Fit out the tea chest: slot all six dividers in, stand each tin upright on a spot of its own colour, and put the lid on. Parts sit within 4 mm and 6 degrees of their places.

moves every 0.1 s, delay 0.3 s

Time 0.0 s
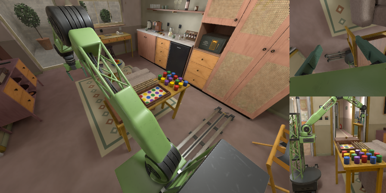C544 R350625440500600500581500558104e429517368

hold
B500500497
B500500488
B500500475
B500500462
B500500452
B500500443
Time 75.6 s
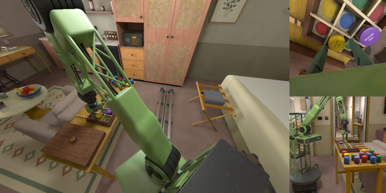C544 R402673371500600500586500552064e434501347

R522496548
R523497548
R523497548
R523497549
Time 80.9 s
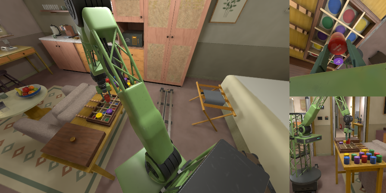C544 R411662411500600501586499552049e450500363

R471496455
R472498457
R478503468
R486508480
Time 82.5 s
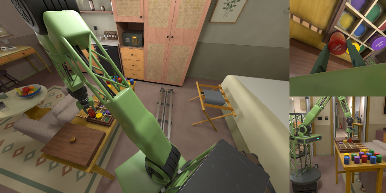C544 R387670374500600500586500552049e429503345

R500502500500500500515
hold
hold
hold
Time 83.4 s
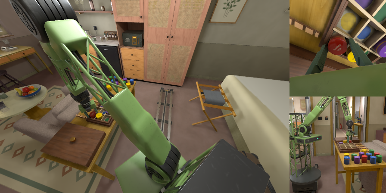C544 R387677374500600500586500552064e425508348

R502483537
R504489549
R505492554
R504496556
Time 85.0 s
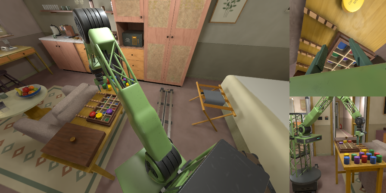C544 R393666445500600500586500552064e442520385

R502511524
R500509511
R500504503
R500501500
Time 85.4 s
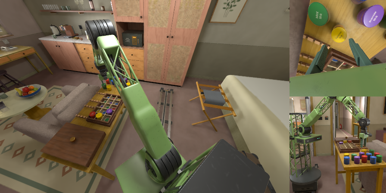C544 R395669469500600499586500552064e444531397

hold
hold
R499514500
R499525500
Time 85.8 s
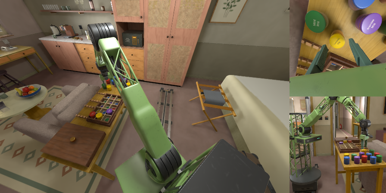C544 R395671472500600500586500552064e444533399

R499523500
R500510499500500500460
R500503499500500500460
R500501500500500500460
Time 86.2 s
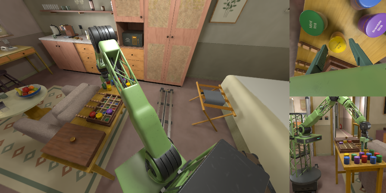C544 R395677472500600500586500552064e443536401

R500499500500500500460
R500499500500500500490
R500500500500500500490
R500499500500500500490
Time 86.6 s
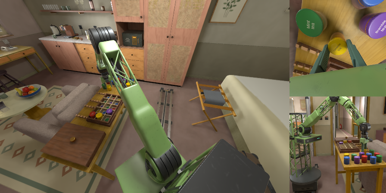C544 R395680472500600500586500552050e442538402

R500500500
hold
hold
hold
R500490498
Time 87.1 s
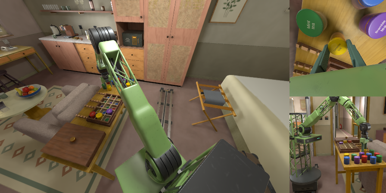C544 R395679472500600500586500552049e442538402

R500479494
R499470480
R498470466
R498475455
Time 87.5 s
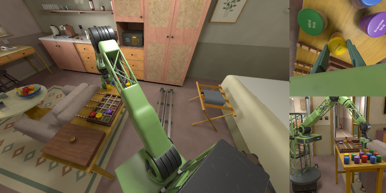C544 R395677471500600500586500552049e442537401

R498483451500500500500
R497490448
R497492447
R497495446
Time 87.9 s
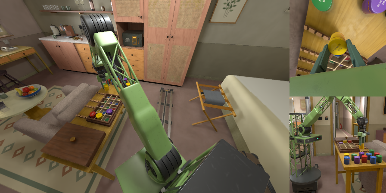C544 R394666456500600500586500552049e444524390

R497495446
R497495446
R498495446
R498495447
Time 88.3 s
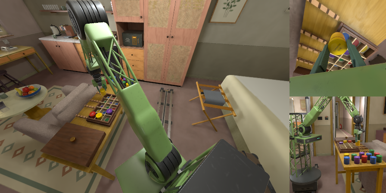C544 R393663433500600501586500552049e443513377

R497495447
R497495447
R497497450
R498502462
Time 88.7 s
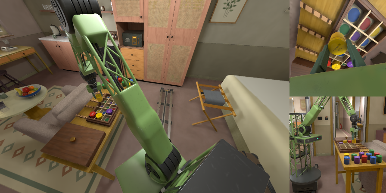C544 R392660410500600501586500552049e441505363

R499507477
R499506490
R500503497
R500502500
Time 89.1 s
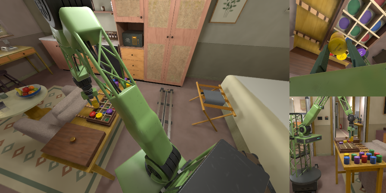C544 R391660392500600501586499552049e439500352

hold
hold
hold
R501509500
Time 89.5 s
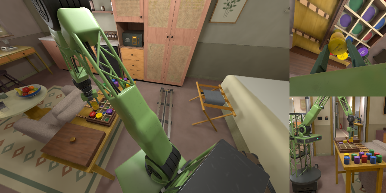C544 R391662389500600500586500552049e438500351

R501520499
R500531499
R500533499
R500525500
R500514500
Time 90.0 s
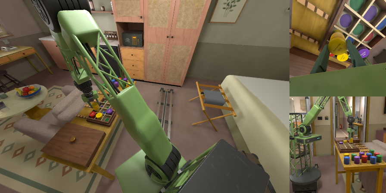C544 R391666389500600500586500552049e436503353

R500505500
R500503500500500500515
hold
hold
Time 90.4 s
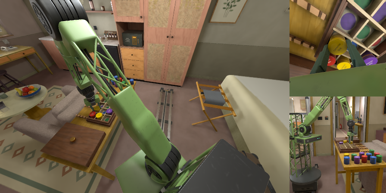C544 R391677389500600500586500552049e430509357

hold
hold
hold
hold
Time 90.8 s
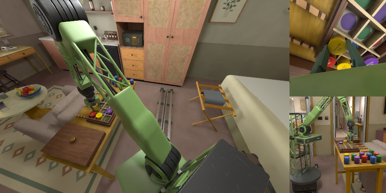C544 R391677389500600500586500552051e429510358

hold
R500489500
R500480503
R498477517
R495483534
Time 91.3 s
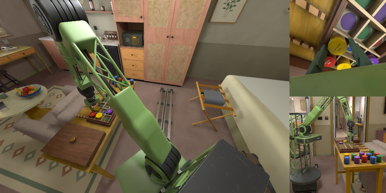C544 R391678389500600500586500552064e429510358

R494488545
R493492550
R492496553
R493497553
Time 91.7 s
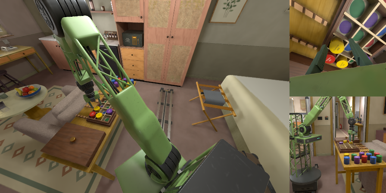C544 R390670394500600500586500552064e434506358

R493497552
R493498552
R492500553
R492500553
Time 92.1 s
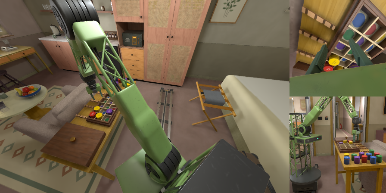C544 R387667419500600500586500552064e436512369

R493501553
R493502553
R493503553
R493503552
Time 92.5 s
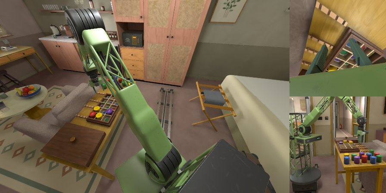C544 R384666439500600500586500552064e437520380

R493504551
R493506549
R494509537
R497511523
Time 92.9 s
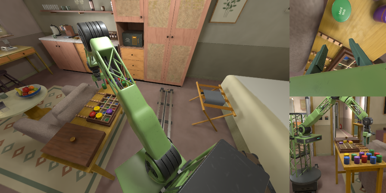C544 R381667464500600500586500552064e436532393

R499508510
R499504503
R500501499
R500501499
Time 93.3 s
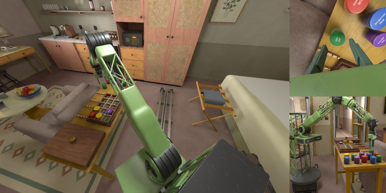C544 R378670481500600500586500552064e435544402

hold
hold
hold
R500513500
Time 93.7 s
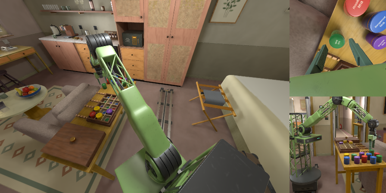C544 R378671481500600500586500552064e435545403

R499525500
R499523500
R500511500500500500460
R500502500500500500460
R500501500500500500460
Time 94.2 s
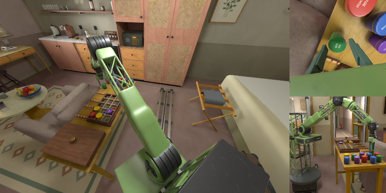C544 R378677481500600500586500552064e434548404

R500499500500500500460
R500499500500500500490
R500500500500500500490
R500499500500500500490
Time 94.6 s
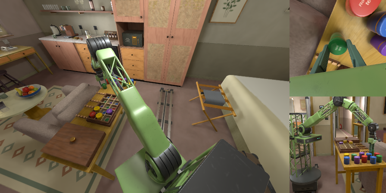C544 R378679481500600500586500552049e433550405

hold
hold
hold
R501490497
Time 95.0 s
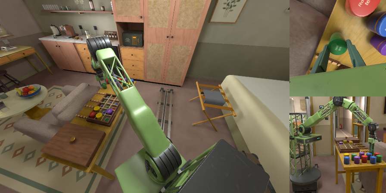C544 R378679481500600500586500552049e433550405

R503480493
R508474478
R512476464
R515477455
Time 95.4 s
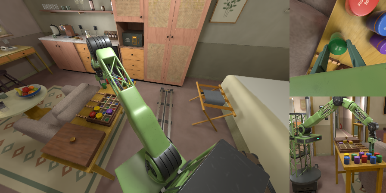C544 R378677480500600500586500552049e434549404

R517481452500500500500
R517487450
R517492449
R517495449
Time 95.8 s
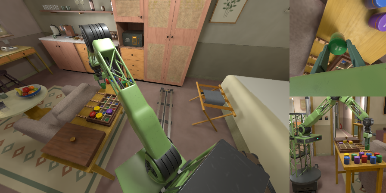C544 R384667465500600501586500552049e437533394

R518496449
R518495448
R518495449
R518496449
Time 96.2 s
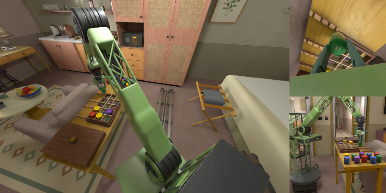C544 R391664443500600501586500552049e441518382

R517496449
R517496449
R517495449
R517496449
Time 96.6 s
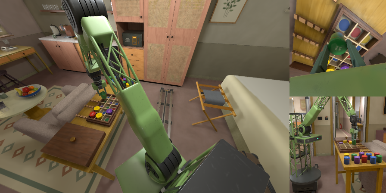C544 R399662421500600501586500551049e445507370

R518496449
R517497449
R517498449
R517499449
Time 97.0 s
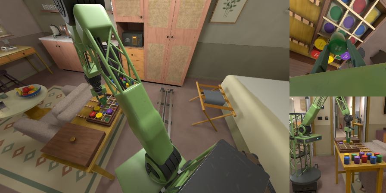C544 R405660401500600501586500552049e448498358

R517499452
R513504462
R509508475
R504507488
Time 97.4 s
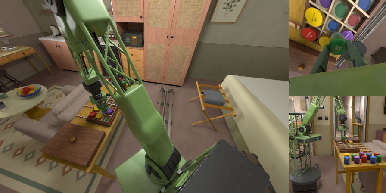C544 R414659376500600501586500552049e450491346

R501503496
hold
hold
R500500500
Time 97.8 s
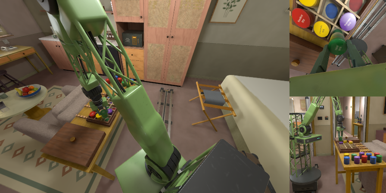C544 R417662367500600500586500552049e449490341

hold
R500502500
R500510499
R501520499
R501529499
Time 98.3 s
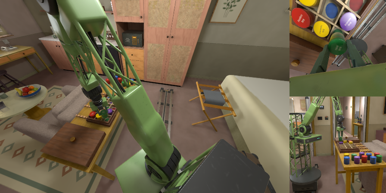C544 R417662367500600500586500552049e448490341

R500532500
R499525500
R500514500
R501505500
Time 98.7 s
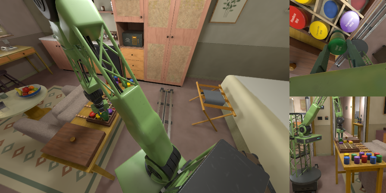C544 R417668367500600500586500552049e442495346

R500503500500500500515
hold
hold
hold
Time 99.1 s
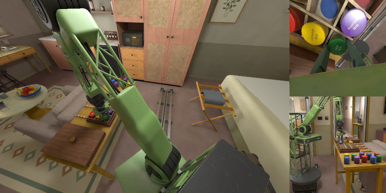C544 R417677367500600500586500552049e437501351

hold
hold
R500489500
R500478503
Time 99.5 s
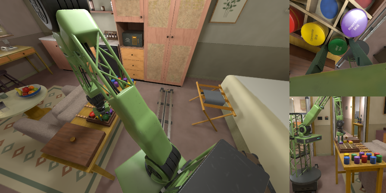C544 R417678367500600500586500552064e436501351

R500477520
R499484539
R499491551
R498493554
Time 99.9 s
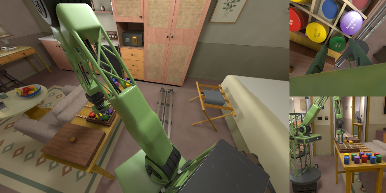C544 R417671368500600500586500552064e440498349

R497496556
R498497556
R499497556
R498498556
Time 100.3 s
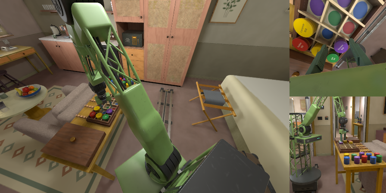C544 R416668390500600500586500552064e448497356

R498498556
R498499556
R498500556
R498500556
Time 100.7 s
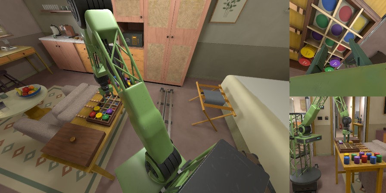C544 R416666411500600500586500552064e451502368

R498501556
R498501555
R498502556
R498502556
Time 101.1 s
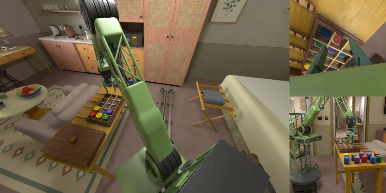C544 R415666438500600500586500552064e454509380

R499503556
R498503556
R498504556
R498505552
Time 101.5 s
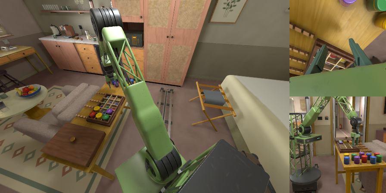C544 R414667463500600500586500552064e455519392

R499508540
R499511525
R499508511
R499504503
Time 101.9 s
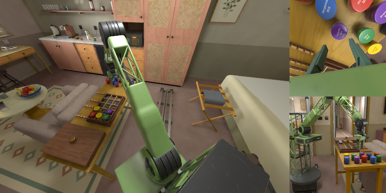C544 R413668486500600500586500552064e456532405

R500501500
hold
hold
hold
